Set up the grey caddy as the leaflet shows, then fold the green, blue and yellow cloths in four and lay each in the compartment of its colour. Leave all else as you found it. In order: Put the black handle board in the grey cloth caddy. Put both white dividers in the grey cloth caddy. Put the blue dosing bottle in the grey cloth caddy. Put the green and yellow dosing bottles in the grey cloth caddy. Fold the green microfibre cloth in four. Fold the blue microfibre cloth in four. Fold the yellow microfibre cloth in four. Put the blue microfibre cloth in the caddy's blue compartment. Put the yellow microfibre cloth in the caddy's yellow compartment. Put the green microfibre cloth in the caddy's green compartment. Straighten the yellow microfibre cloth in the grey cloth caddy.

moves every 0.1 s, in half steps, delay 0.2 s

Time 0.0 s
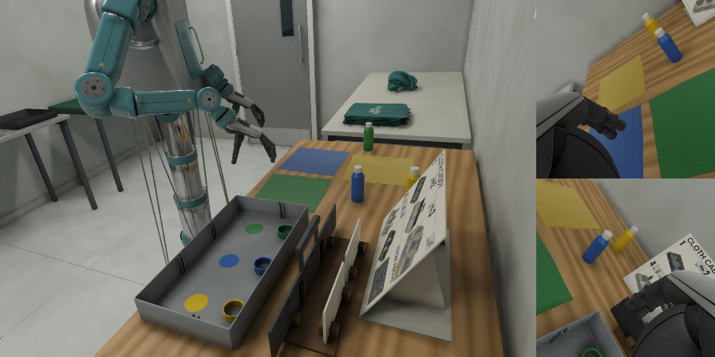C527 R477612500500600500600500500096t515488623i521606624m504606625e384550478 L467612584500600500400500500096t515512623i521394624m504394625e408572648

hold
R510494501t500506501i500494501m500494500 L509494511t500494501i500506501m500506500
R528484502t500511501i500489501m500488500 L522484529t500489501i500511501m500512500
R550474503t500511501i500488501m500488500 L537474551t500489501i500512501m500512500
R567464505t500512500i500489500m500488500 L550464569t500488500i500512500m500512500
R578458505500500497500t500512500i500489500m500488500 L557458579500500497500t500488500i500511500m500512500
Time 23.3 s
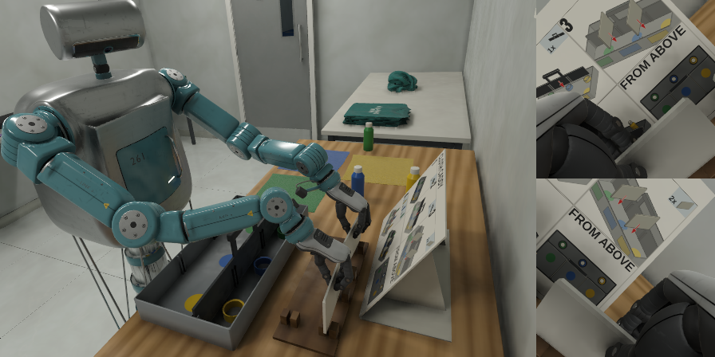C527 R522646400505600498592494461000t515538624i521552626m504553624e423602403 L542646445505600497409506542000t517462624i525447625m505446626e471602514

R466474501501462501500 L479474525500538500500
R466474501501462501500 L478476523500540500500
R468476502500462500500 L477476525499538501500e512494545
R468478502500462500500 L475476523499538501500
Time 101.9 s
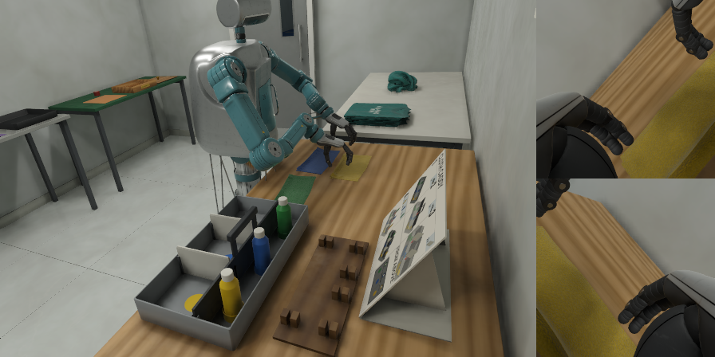C527 R557660585517598495597482483056t515511624i521582625m504581625e486621528 L568655627516598491421518559055t515489624i521419626m504419625e532602718

R516500512499466504500 L477476498504534501500
R514498514499466504500 L477478498503536503500
R516498512499466504500 L479482496503536503500
R516498512499466504500 L479486496503536503500
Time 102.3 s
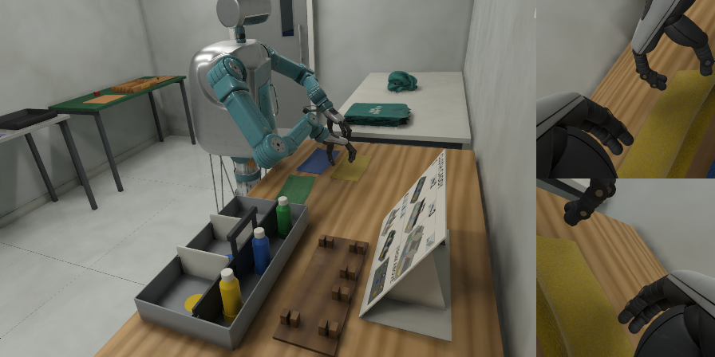C527 R560660588515599498599485508055t515512624i521582625m504581625e490617524 L563650626513599491439515578054t515488625i521419626m504419625e534595721

R514500514499466504500 L477492498506536503500
R514500514499466504500e528468488 L477496498506536503500
R516500512499466504500 L476500496504536501500
R516498512499466504500 L477506495504536501500
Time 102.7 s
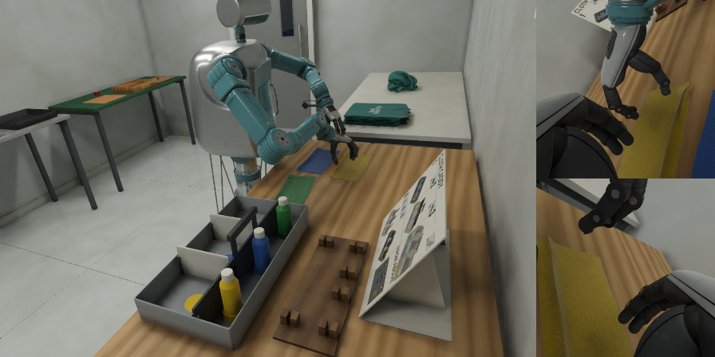C527 R563660591512599500594489534055t515512624i521582625m504581625e494611521 L558646625509599491462512592054t515488625i521419626m504419625e537588723

R514498514500466506500 L476510496504536501500
R516498515500466506500 L476514496503536503500
R516500515499466504500 L477518498504534504500e522480480
R514500514499466504500 L477522498506534503500e522484477
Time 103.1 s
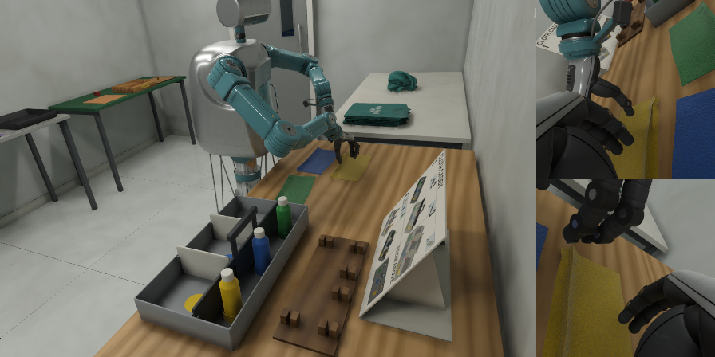C527 R566660594509600501582492556055t515512624i521582625m504581625e501604520 L553647624505600492487508599054t515488625i521419626m504419625e541583721

R514498514499466504500 L479524496504536501500e519492474
R516498512499466504500 L476526496504536501500e516496474
R514498514499466504500 L476526496504536501500
R514498514499468504500 L476526496504534501500
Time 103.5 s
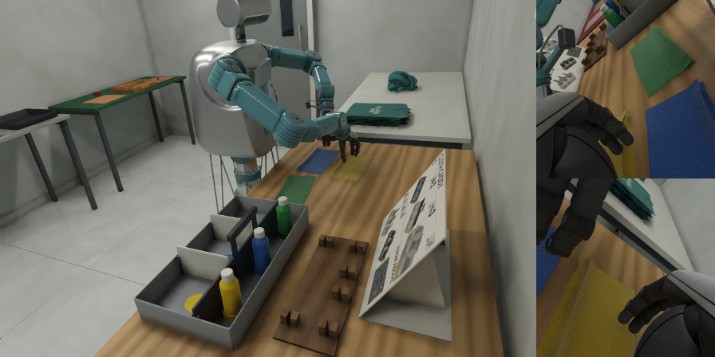C527 R569660597505600502566495575055t515512624i521582625m504581625e508598521 L548652624502600495513505599054t515488625i521419626m504419625e545580717

R513500512500470503500 L477524495503532503500
R510500510500476503500 L483518498503526503500
R507500507499484501500 L487512499503518500500
R503498506500492500500 L494506500
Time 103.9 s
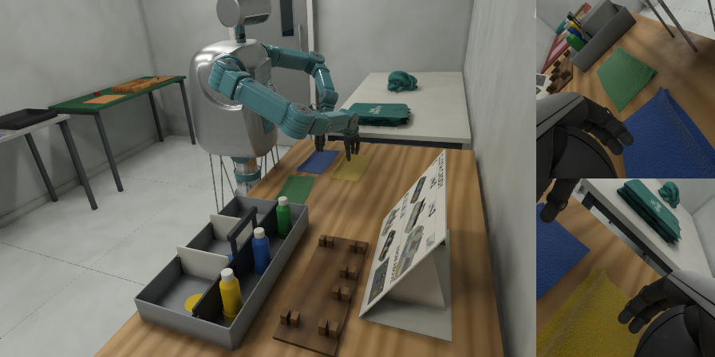C527 R572659599502600502546497589055t515512624i521582625m504581625e514594527 L543657623500600497538503593054t515488625i521419626m504419625e547582711

R500498503500496500500 L499504501500502500500
hold
L500500500
R499504499500502500500 L501502499
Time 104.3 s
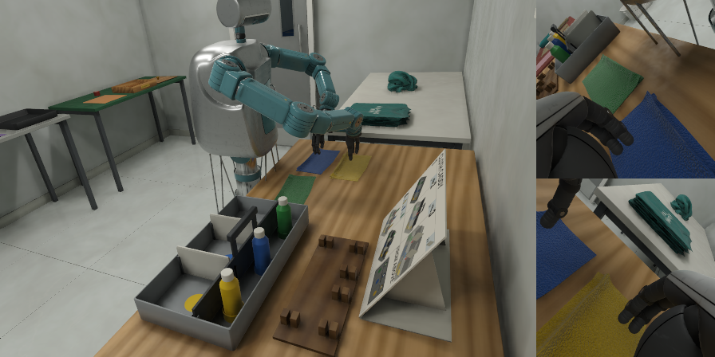C527 R573659601501600502539498592055t515512624i521582625m504581625e516594529 L541659623499600498545502589054t515488625i521419626m504419625e548583709

R497524497500504500500e499506501 L500522500500498500500
R497544497500506500500e496514507 L499542499
R499548499 L497548500500498500500
R499540499500504500500 L500540500500498500500
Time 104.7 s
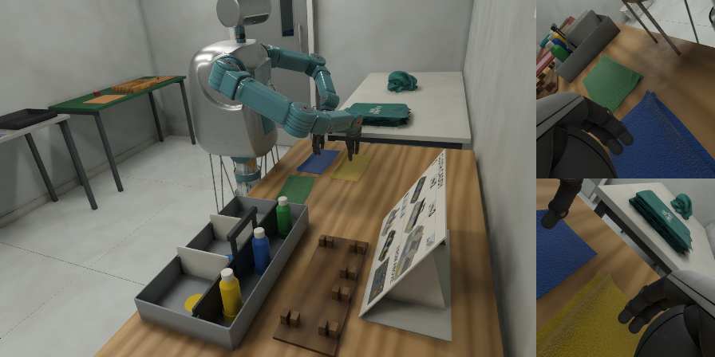C527 R573661600501600502540498592055t515512624i521582625m504581625e515594529 L541661623499600498544502590054t515488625i521419626m504419625e548584709

R499534499 L500532500
R500526500 L500526500
R499514501 L500516500
hold
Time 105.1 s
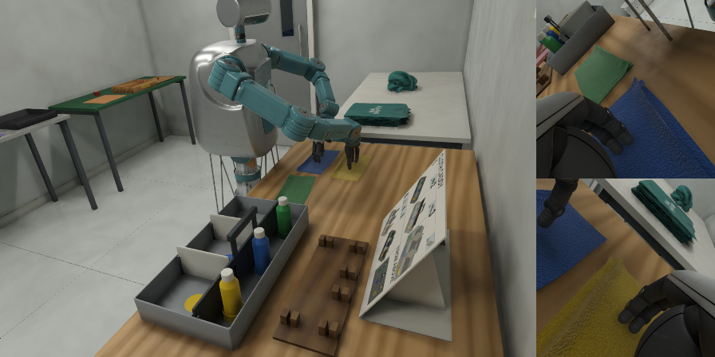C527 R573670600501600502543498590055t515512624i521582625m504581625e514598532 L541670623499600498543502590054t515488625i521419626m504419625e547589707

R499510499
Rt501502501
Rt501504500i500497500m500497500 Lt499497500i500503500m500503500
Rt501509500i500492500m500492500 Lt500492500i500508500m500508500
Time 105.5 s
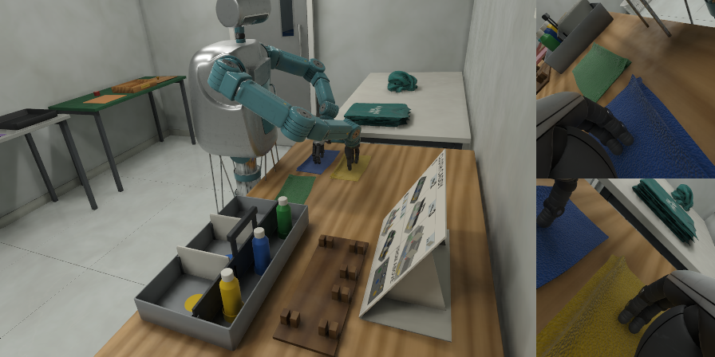C527 R573671600501600501543498590056t514511624i521582625m504581625e514599532 L541671623499600499543501590054t515488624i521419626m504419625e547589706

Rt501512500i500488500m500488500 Lt500488500i500512500m500512500
Rt501500500i500488500m500488500 Li500513500m500512500
Ri500488500m500488500 Lt500501500i500513500m500512500
Rt501507499i500497499m500499499 Lt501494499i500506499m500502499
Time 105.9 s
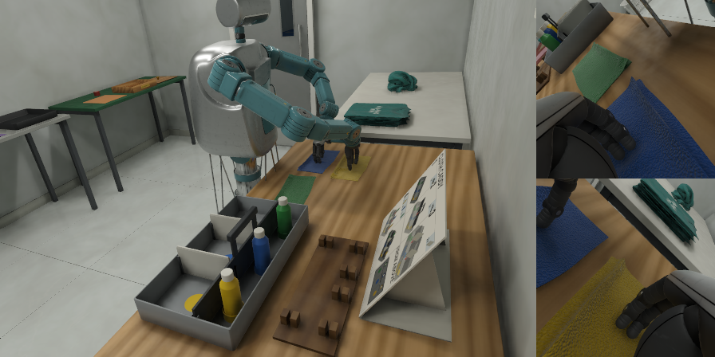C527 R573671600501600501543499590045t515514624i521574625m504574625e514599532 L541671623500600499543501590045t515485625i521425626m504426625e547589706

Rt502522497i500491497m500497498 Lt502480496i499512496m500505498
Rt503534492i499485494m500494497 Lt503468491i499518493m500507496
Rt503532491i499484494m500492497 Lt503469491i499517494m500509497
Rt502521493i500488496m501491498 Li500512496m500507498
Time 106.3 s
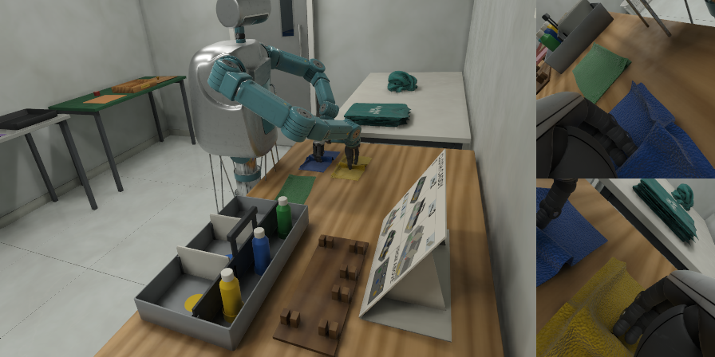C527 R573671600501600501543499590024t515525623i521561624m504565624e514599532 L541671623499600499543501590019t515472623i521440624m504436624e547589706

Ri500490497m501493499 Lt501485494i500511496m500505499
Rt501514495i500488496 Lt501484493i499513495m500506499
Rt501515495i499487496m500494499 Lt501486495i499512496m500505500
Rt501513495i499488496 Lt501489496i499510497
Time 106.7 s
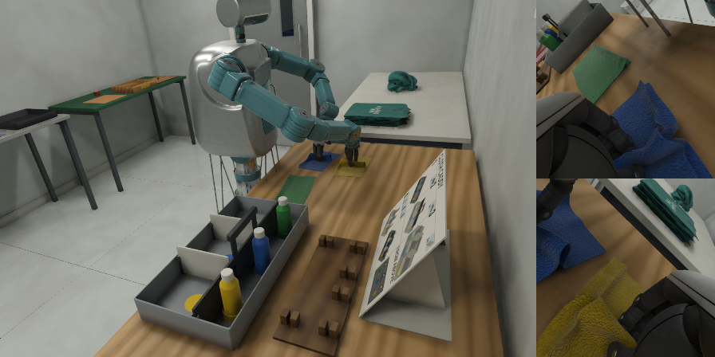C527 R573671600501600502543498590001t517540620i521555622m505557622e514599532 L541671623499600498543502590001t517461621i521446623m504444622e546590706

Rt500511496i499488496m500495499 Lt501491498i500509498m500503500
R500502497t500509497i500490497m500497499 L500500500t500493498i500507498m500501500
R500488497t499498501i500502501m500506502 L501488501t500503501i500495501m500492502
R500480497t498481503i500520502m499519502 L501478501t499519502i500479502m500478502
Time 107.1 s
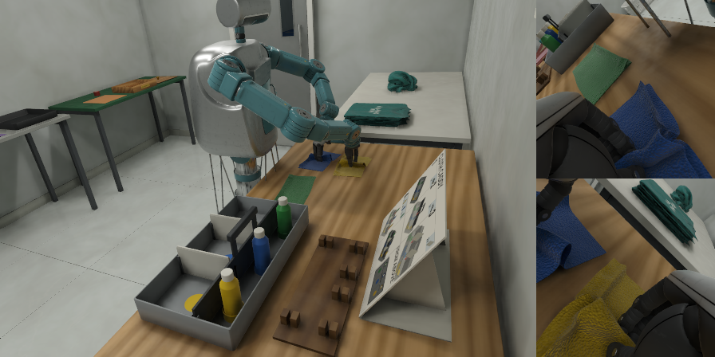C527 R573671601501600502543498590001t517539621i521555623m505556623e514599532 L541671623499600498543502590001t516462622i521447624m504446623e546590706

Rt498471503i500525502m500524502 Lt499528502i500470501m500474501
R500500500i500523501 L500498500t499524502i500477501
R500512500i500514500m500512500 L500514500i500488500m500489500
R500518500 L500520500t500505500
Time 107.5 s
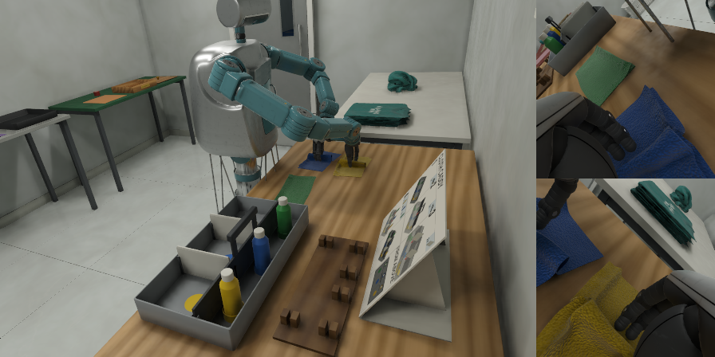C527 R573668600501600502543498590042t515518624i521575626m504576626e514598531 L541668623499600498543502590045t515482624i521423626m504423625e547588707

R500516500 L499516501e501502493
R500510500 L500510500e503500494
R500510500t501499500 L500510500
Rm500501500
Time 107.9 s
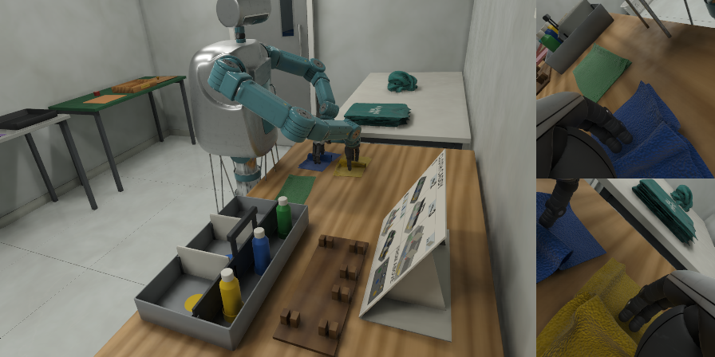C527 R573671600501600502543498590060t514510624i521584626m504584625e514599532 L541671623499600498543502590060t515491624i521416626m504416625e547589706

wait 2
Li500499499
Rt501506501i500496500m500495500 Lt500493500i500504499m500505500
Rt500506500
Ri500496500m500495500 Lt500494500i500506500m500505500
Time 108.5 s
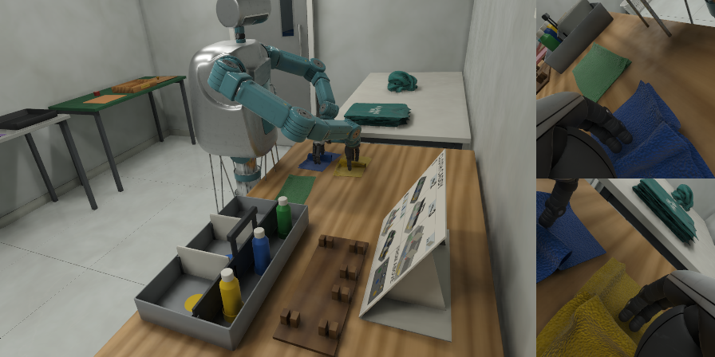C527 R573671600501600501543498590061t515509624i521584626m504584625e514599532 L541671623500600499543501590060t515491624i521416625m504416625e547589706

Ri500495500m500495500 Li500505500m500505500
Rt500505500i500495500m500495500 Li500504500m500505500
Rt500505500i500495500m500495500 Lt500494500i500504500m500505500
Ri500494500m500495500 Lt500499500i500504500m500505500
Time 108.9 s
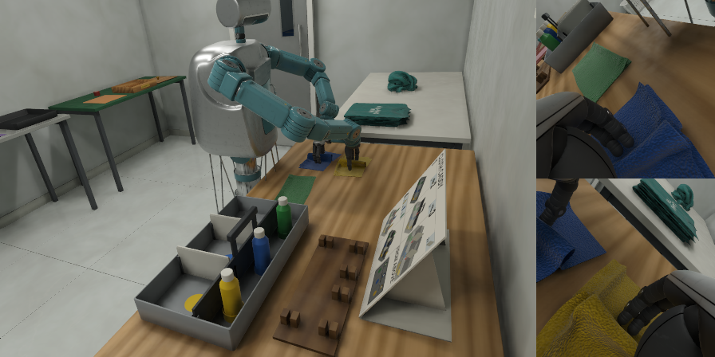C527 R573671600501600501543499590052t515511624i521579626m504577625e514599532 L541671623500600499543501590053t515490624i521423625m504422625e547589706

Rt501506500i500494500m500495500 Li500504500m500505500
Ri500494500m500495500 Li500504500m500505500
Rt501506500i500493500m500495500 Li500504500m500505500
Ri500493499m500495500 Lm500505500
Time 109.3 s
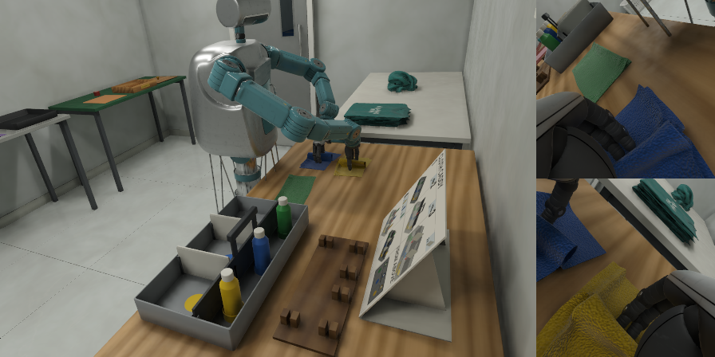C527 R573671600501600501543498590045t515512624i521573626m504571625e514599532 L541671623500600499543501590048t515490624i521428625m504428625e547589706

Rt500506500i500493499m500495500 Li500503500m500505500
Rt500506500i500494500m500495500 Li500503500m500505500
Rm500495500 Li500503500m500505500
R499510499t501507500i500495500m500495500 Li500503500m500505500
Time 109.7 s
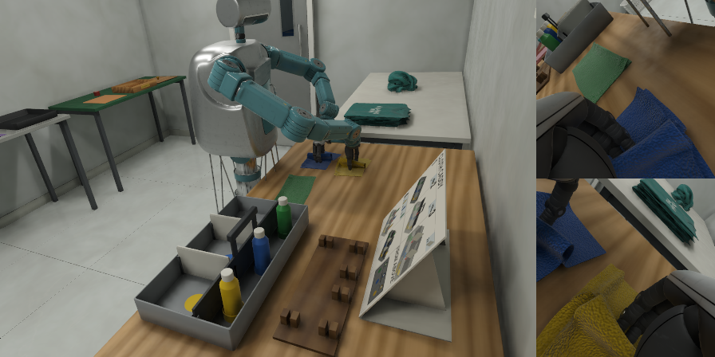C527 R573671600501600501543498590036t515514624i521565625m504565625e514599532 L541671623500600499543501590043t515491624i521432625m504434625e547589706

Rt501507500i500494500m500495500 Li500503500m500505500
Rt501507500i500494500m500495500 Li501503500m500505500
Rt500507500i500494500m500495500 Li501503500m500505500
Rt500507500i500493500m500495500 Li500503500m500505500
